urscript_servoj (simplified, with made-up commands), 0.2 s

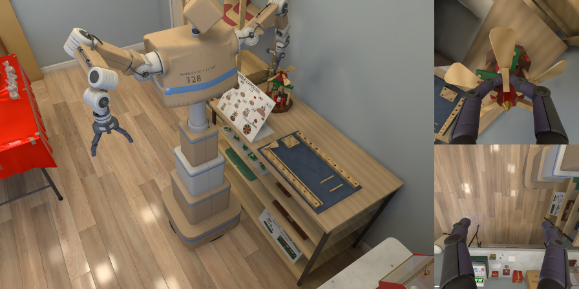R joints -7 132 1 103 -71 38 23, 286 -520 525, 0 0 -100, 0 100 0, 126, tips 0 -74 146, 0 74 147. L joints 44 119 -138 86 -2 26 18, -141 663 269, -2 -4 -100, -64 77 -2, 6, tips 0 11 146, 0 -12 146. Torso joints 747. Base. Camera 1216 -607 1417, -59 36 -72, 51 86 2
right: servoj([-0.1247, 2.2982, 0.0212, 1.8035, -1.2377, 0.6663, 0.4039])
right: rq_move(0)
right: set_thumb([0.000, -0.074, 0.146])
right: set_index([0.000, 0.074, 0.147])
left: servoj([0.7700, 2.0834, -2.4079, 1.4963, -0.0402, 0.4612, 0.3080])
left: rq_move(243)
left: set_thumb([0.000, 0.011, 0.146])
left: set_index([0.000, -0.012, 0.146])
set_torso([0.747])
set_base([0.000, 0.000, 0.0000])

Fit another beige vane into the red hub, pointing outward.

left: servoj([0.7915, 2.0718, -2.4293, 1.4873, -0.0368, 0.4537, 0.3104])
left: rq_move(255)
left: set_thumb([0.000, -0.005, 0.138])
left: set_index([0.000, 0.009, 0.135])
